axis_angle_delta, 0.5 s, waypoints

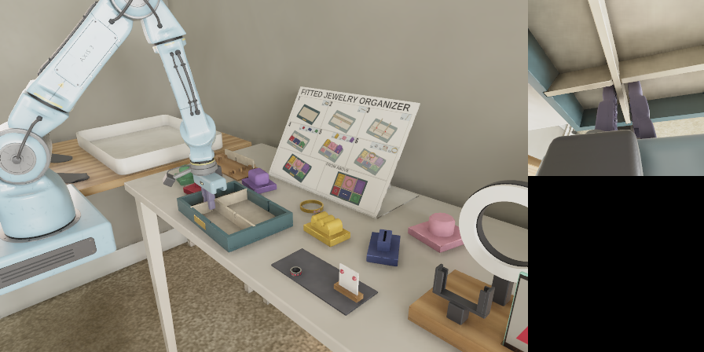R 431 -112 34, 2 -1 -100, -6 -100 1, 13. Camera -28 -949 481, 57 73 -37, 78 -63 -5

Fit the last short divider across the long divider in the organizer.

position: 5.2 4.8 4.0; rotation: 0.04 0.01 -1.00 14.1
